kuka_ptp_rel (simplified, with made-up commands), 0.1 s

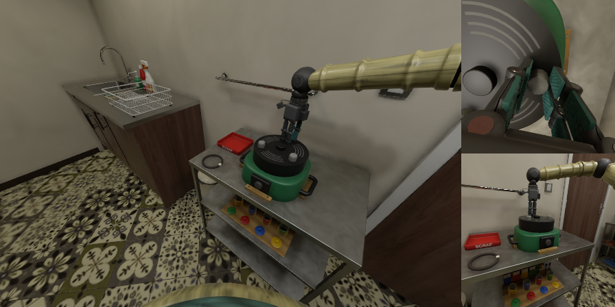R joints 132 33 51 96 124 77 5, 765 -165 179, 0 0 -100, 66 -75 0, 27. Torso joints 466. Camera 136 12 529, 79 11 -60, 14 -99 0

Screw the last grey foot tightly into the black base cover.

PTP_REL {A1 1.15, A2 -0.89, A3 -1.91, A4 0.03, A5 1.38, A6 -1.20, A7 10.92}
GRIP(0.0)
